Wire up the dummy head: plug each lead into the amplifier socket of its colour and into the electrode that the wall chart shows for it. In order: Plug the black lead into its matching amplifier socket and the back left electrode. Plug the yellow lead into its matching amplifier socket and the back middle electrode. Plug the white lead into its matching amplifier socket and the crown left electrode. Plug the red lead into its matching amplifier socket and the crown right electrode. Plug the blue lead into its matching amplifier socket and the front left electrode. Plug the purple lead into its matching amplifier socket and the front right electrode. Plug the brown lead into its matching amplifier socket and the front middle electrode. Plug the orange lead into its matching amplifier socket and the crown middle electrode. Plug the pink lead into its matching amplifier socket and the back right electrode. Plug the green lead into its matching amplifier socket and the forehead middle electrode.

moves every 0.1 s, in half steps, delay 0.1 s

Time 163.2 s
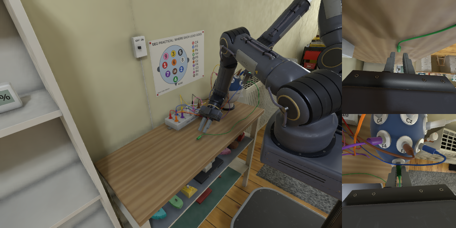C530 R600596487491590543558470576011e658485464 L528637431449567446572499431018e559530423

L483522480502500501500
L491510489
L497502495
hold
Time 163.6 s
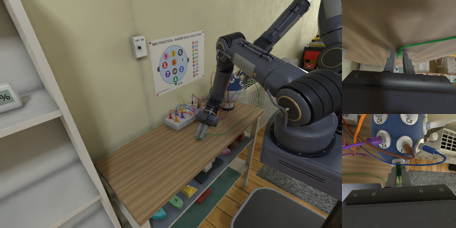C530 R600596487491590543558470575011e658485464 L524642427449567446573500432018e556533423

hold
L501500498500500500482
hold
hold
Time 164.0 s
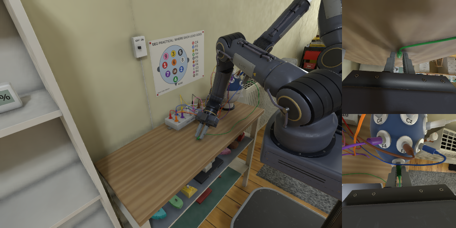C530 R600596487491590543558470575011e658485464 L524643427449567446573500432018e556533423

hold
hold
hold
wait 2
L503488500
